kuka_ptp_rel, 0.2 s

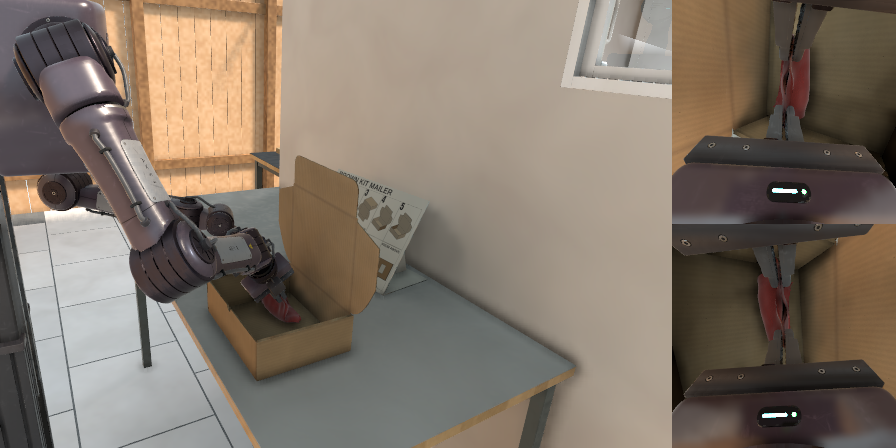R joints 21 33 -64 91 -15 -35 -14, 469 -23 882, 47 38 -80, 85 6 53, 4. L joints -11 4 -29 95 16 -50 -75, 464 59 883, 54 -12 -84, -84 -6 -53, 4. Torso joints 918. Base. Camera 79 -995 1461, 45 82 -34, 88 -46 6

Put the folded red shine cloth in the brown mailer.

R: PTP_REL {A1 0.20, A2 -0.91, A3 1.78, A4 -1.86, A5 -6.14, A6 0.73, A7 3.17}
R: GRIP(0.0)
L: PTP_REL {A1 0.41, A2 -1.00, A3 0.98, A4 -0.96, A5 -1.47, A6 -3.57, A7 0.47}
L: GRIP(3.3)
